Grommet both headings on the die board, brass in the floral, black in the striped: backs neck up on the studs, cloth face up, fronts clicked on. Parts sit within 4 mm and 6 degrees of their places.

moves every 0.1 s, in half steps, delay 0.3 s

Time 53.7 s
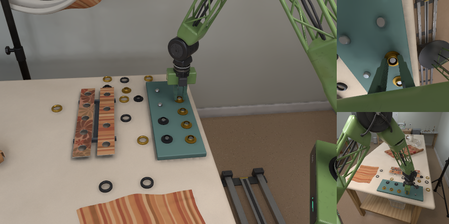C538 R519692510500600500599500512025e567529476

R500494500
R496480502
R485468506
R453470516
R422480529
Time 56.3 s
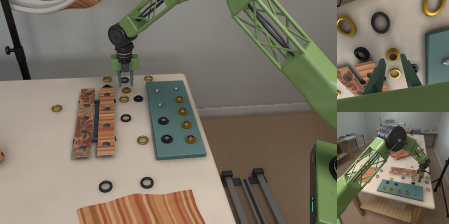C538 R462691531500600500599500512038e540557483

R500518500
R500512500
R500506500
hold
hold
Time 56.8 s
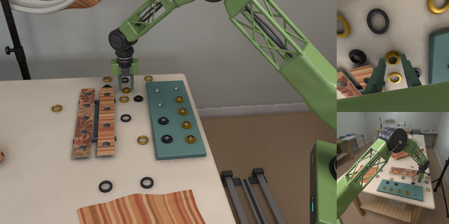C538 R462696531500600500599500512038e538560484

hold
R501500498500500500480
hold
hold
hold
hold
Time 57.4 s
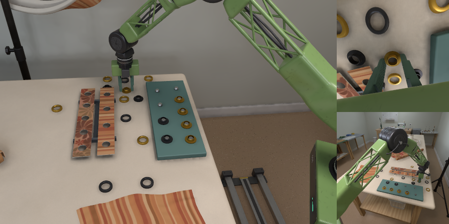C538 R462697531500600500599500512035e538560484

hold
R500490500500500500491
R500474500
R513456500
R537444499
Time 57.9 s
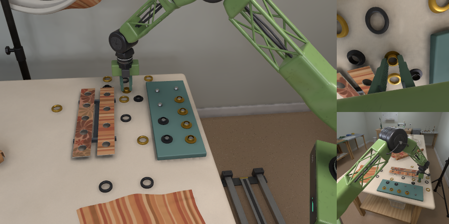C538 R462697531500600500599500512025e538560484

R565450500
R585468498
R597488499498500499500
R601496498
R601500498
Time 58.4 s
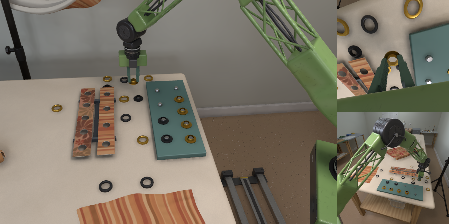C538 R472685531499600501599500513025e546550482

R601500498
R601500498
R598502498
R579508498
R554514498
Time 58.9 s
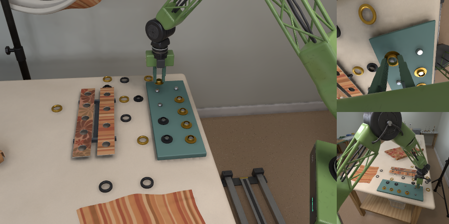C538 R500684530500600500599500513025e561537483

R530514499
R513512500
R503508500
R497506500
hold
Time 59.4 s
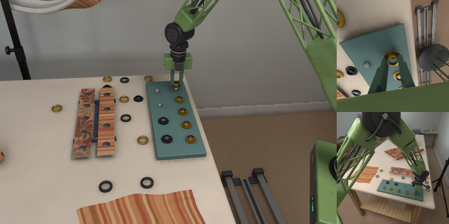C538 R516687530500600500599500513025e570532485

hold
R500500500
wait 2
R500506500
R500510500
R500514500
R500514500
